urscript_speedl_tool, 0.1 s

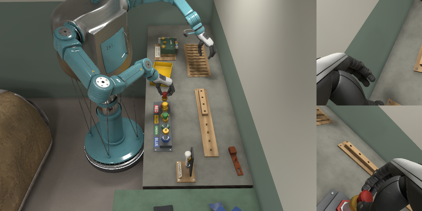R 27 1016 1112, 1 100 2, 100 -1 0, 19, tips 15 28 124, 22 61 125, 5 62 124. L 270 970 1394, 0 100 0, -87 0 50, 40, tips 15 -19 124, 24 -74 126, 7 -75 125. Base. Camera 1139, -1 71 71, 100 1 0

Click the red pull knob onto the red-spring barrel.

speedl(in_tool([0.005, -0.001, 0.016, 0.00, 0.00, 0.00]), a=5) # right
rq_move(245) # right
set_thumb([0.000, 0.000, 0.000]) # right
set_index([0.000, 0.000, 0.000]) # right
set_middle([0.000, 0.000, 0.000]) # right
speedl(in_tool([0.000, 0.000, 0.000, 0.00, 0.00, 0.00]), a=5) # left
rq_move(148) # left
set_thumb([0.000, 0.000, 0.000]) # left
set_index([0.000, 0.000, 0.000]) # left
set_middle([0.000, 0.000, 0.000]) # left
set_base([0.000, 0.000, 0.00])
